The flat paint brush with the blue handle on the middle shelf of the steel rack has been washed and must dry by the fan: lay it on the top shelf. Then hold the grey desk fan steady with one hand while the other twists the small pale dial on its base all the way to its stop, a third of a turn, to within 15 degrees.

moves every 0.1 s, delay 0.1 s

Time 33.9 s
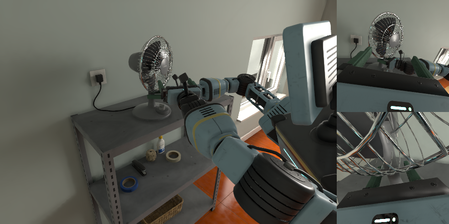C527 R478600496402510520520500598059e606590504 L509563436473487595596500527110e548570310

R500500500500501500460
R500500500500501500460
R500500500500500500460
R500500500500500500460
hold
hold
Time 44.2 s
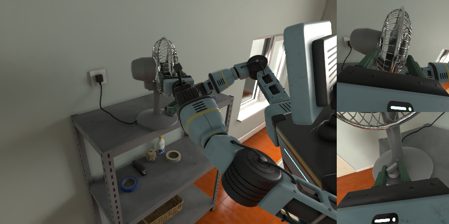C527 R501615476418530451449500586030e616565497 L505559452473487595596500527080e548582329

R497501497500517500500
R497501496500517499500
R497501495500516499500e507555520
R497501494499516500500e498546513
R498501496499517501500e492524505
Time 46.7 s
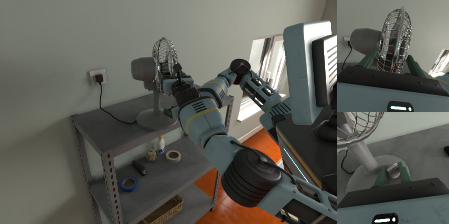C527 R503615480442531576579499561031e588567485 L505559452473487595596500527080e548582329

hold
hold
hold
hold
hold
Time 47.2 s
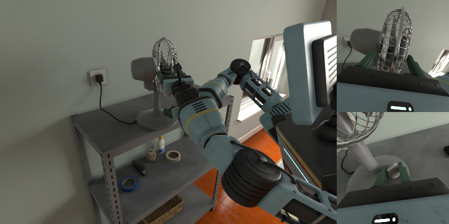C527 R503615480442531576579499561031e588567486 L505559452473487595596500527080e548582329

hold
hold
hold
hold
hold
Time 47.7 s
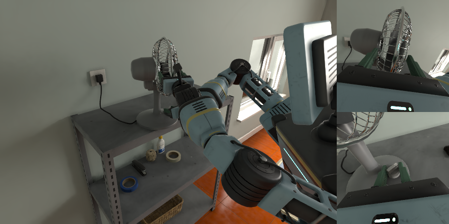C527 R503615480442531576579499561031e588567485 L505559452473486595596500527080e548582329

hold
hold
hold
hold
hold
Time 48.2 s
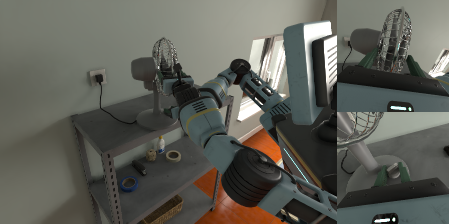C527 R503615480443531576579499561031e587567485 L505559452473486595596500527080e548582329

hold
hold
hold
hold
hold
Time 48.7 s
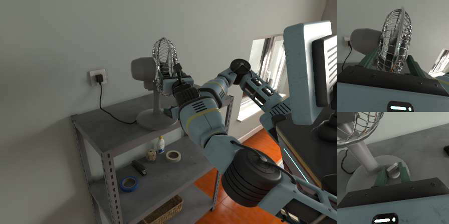C527 R503615480443531576579499561031e587567485 L505559452473486595596500527080e548582329

hold
hold
hold
hold
hold
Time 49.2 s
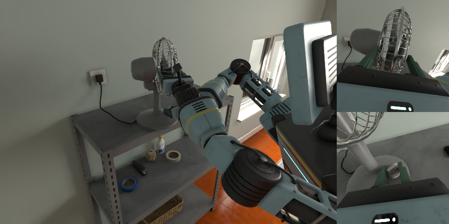C527 R503615480443531576580499561031e587567485 L505559452473486595596500527080e548582329

hold
hold
hold
hold
R497502498499500500525 L499501501500500500530
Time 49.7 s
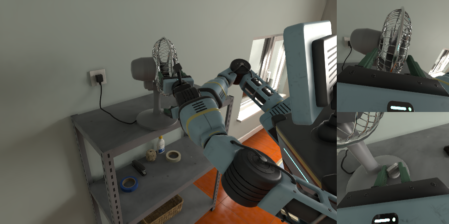C527 R503615480443531576580499561031e587567485 L505559452473486595596500527080e548582329

hold
L499501501
hold
hold
R498499495500498500500 L499501496
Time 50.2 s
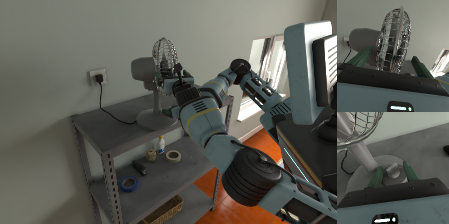C527 R503614480443531576580500560054e587567485 L505559452473486595596500527110e548582330

R502495490500496500500 L501502490
R507488484500493501500 L504502479
R512481480500488501500 L509504468
R509482484500485502500 L512505461
R501489492501483502500 L512507459e505475456
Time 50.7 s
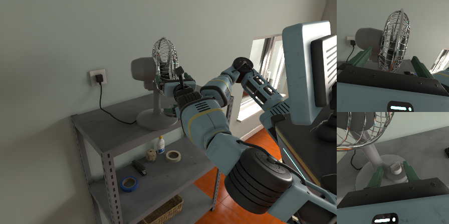C527 R506609473435530569573500569056e592565487 L507560443473486595596500527110e548574319

R495495498501482502500 L510507461
R495495500501482502500 L509506464
R496494499501482502500 L508505472
R497494498501482502500 L506502482
R497494499501482502500 L503501492
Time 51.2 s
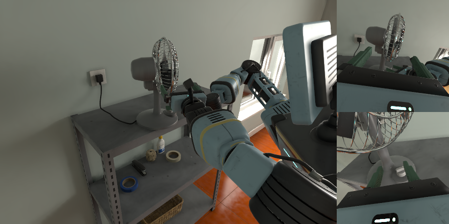C527 R505605472414526545546501589056e607572498 L513563423473486595596500528110e550565298

R496494499500482502503 L501501498
R496494499500483502500
R498494499501484502500
R499495498501487502500
R499497499500491502500
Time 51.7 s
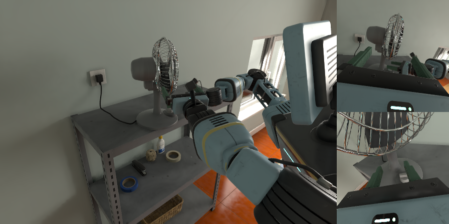C527 R503601471404522515515500599059e620585506 L514564421473486595596500527110e551565295

R499498500500495501500
hold
hold
hold
hold
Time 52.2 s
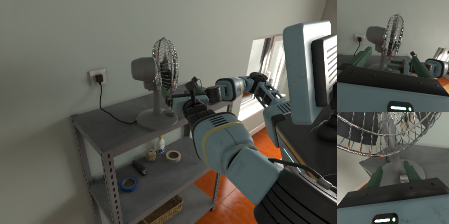C527 R503600471402521507507500600059e622588508 L514564421473486595596500527110e551565295

hold
hold
hold
hold
hold
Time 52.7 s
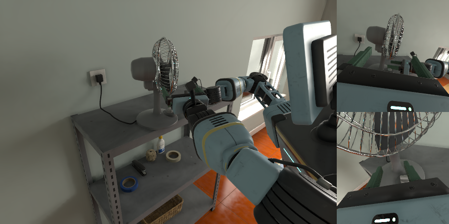C527 R502600471402521507507500600059e622588508 L514564421473486595596500527110e551565295

hold
hold
hold
hold
hold
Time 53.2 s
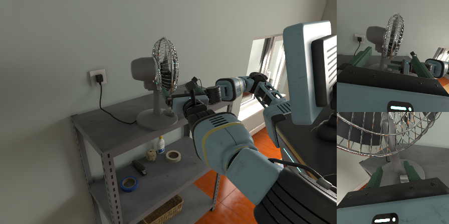C527 R502600471402521507507500600059e622588508 L514564421473486595596500527110e551565295

hold
R489503503500502500500
R477506507500504500500
R469508507500504499500
R467507506
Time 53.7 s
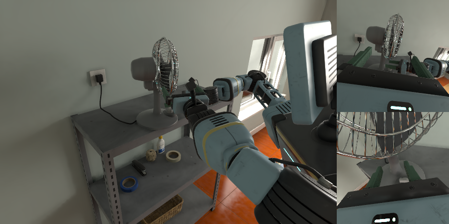C527 R498602473403521510510500600059e618584506 L514564421473486595596500527110e551565295

R474505505500501500500
R485504503
R494501501
R498500500
hold
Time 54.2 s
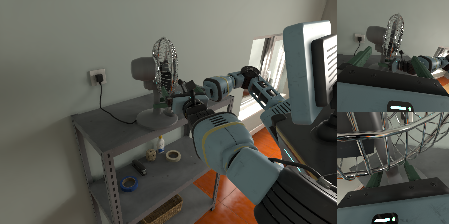C527 R486604475403521512512500599059e608580502 L514564421473486595596500527110e551565295

R500500500500500500460
R501500500500500500460
R501500501500500500460
R500500501500500500460
R500500503500501500466
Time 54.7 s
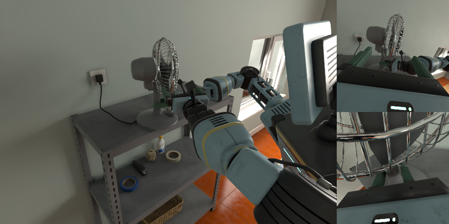C527 R486604474403521511511500599033e608580502 L513564421473486595596500527110e551565295

hold
hold
hold
hold
hold
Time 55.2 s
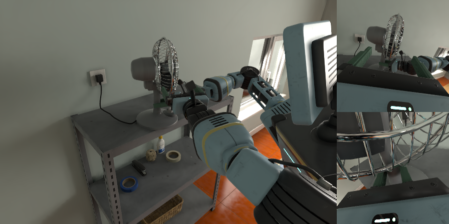C527 R486604474403521511511500599033e608580502 L513564421473486595596500527110e551565295

hold
hold
hold
hold
hold
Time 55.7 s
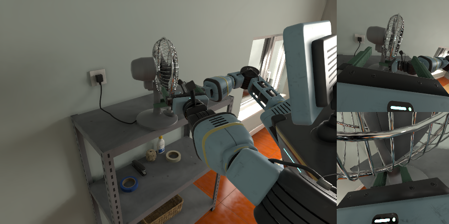C527 R486604474403521511511500599033e608580502 L514564421473486595596500527110e551565295

hold
R500497503
R500495504
R499491508500505501500e498492496
R497488512500510501500
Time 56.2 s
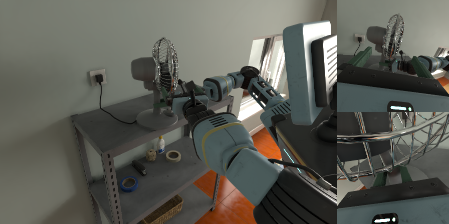C527 R486604474403522511511500599033e608579502 L513564421473486595596500527110e551565295

R496487514501512501500
R495488513502513502500
R496487512501514502500
R497488513501514502500
R496490514501514502500
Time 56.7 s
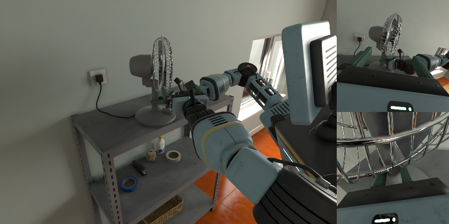C527 R483603482409523534535500594033e602573497 L513564421473486595596500527110e551565295

R496494515501515502500
R496493514501515502500
R496493513502514501500
R497494514502514501500
R497494514501515501500
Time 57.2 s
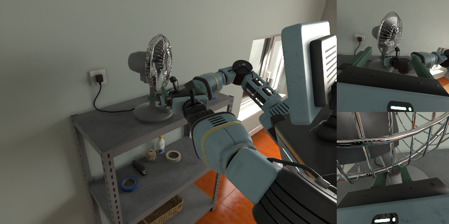C527 R481602490422522559560500580033e592569490 L513564421473486595596500527110e551565295

R497495514501515502500
R497497512502513502500
R499501507502508501500
R501503502501503501500
R502501499
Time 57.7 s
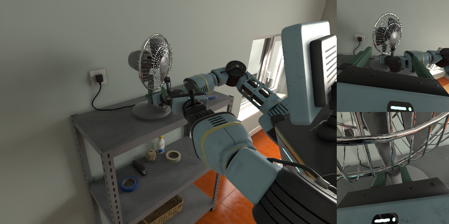C527 R479603497439522576578499562033e582569482 L513564421473487595596500527110e551565295

R501502499501500501526
R501500499
hold
hold
hold
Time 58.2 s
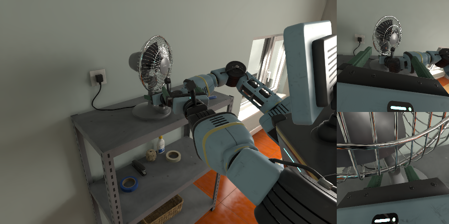C527 R479603497439520577578500562059e582569482 L514564421473486595596500527110e551565295

hold
hold
hold
hold
hold
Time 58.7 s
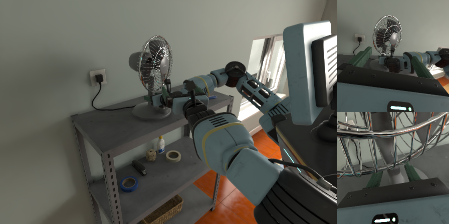C527 R479604497439520577578500562059e582570482 L514564421473486595596500527110e551565295

hold
R505498494
R511496486
R519492477
R526488469
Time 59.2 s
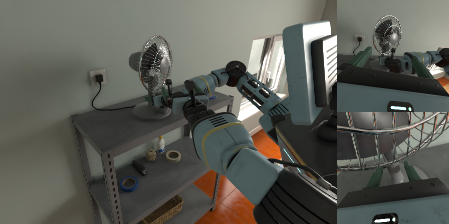C527 R481604494439521577578500562059e582568482 L513564421473486595596500527110e551565295

R529484465
R529482464
R528482466
R525484469
R518488477
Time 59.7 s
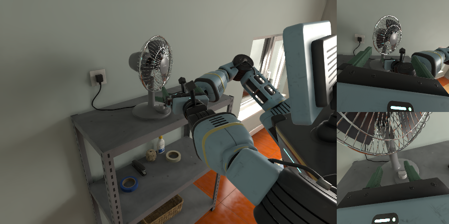C527 R496595476439521576578500562059e588560480 L514564421473486595596500527110e551565295

R511492486
R505497494
hold
hold
R500499500
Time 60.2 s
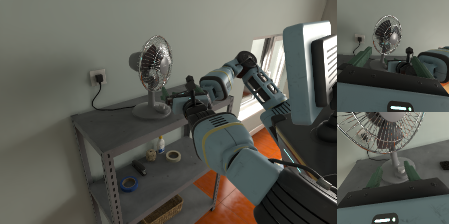C527 R502592469439521577578500562059e589557478 L513564421473486595596500527110e551565295

hold
hold
hold
hold
hold
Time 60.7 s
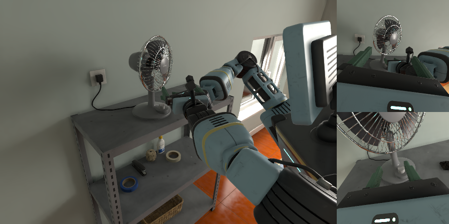C527 R502592469439521577578500562059e589557478 L514564421473486595596500527110e551565295

hold
hold
hold
hold
hold
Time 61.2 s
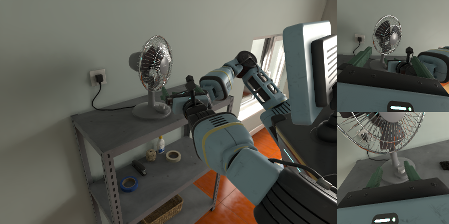C527 R502592469439521577578500562059e589557478 L514564421473486595596500527110e551565295

hold
hold
hold
hold
hold
